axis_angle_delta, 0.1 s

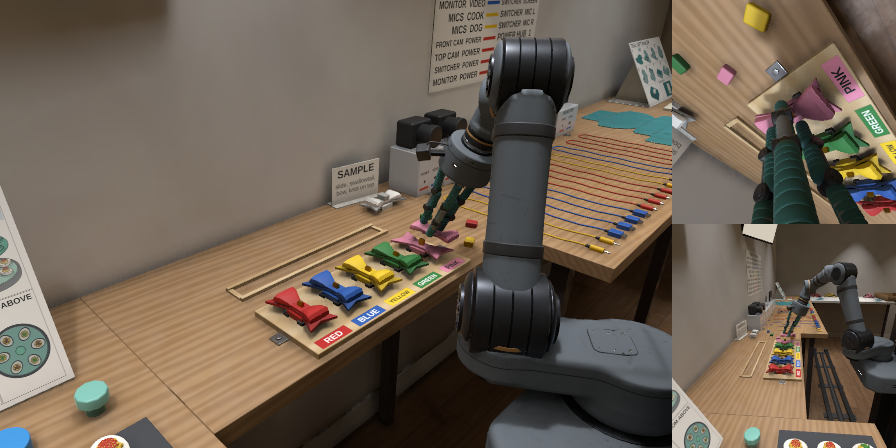R 501 -195 933, 40 0 -92, -92 -2 -40, 26. Base. Camera -52 613 1383, 65 -63 -43, -69 -72 0

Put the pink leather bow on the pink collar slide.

position: 1.1 1.2 -0.3; rotation: 0.76 -0.65 -0.02 0.4; gripper: 2.1
base: 0.0 0.0 0.0
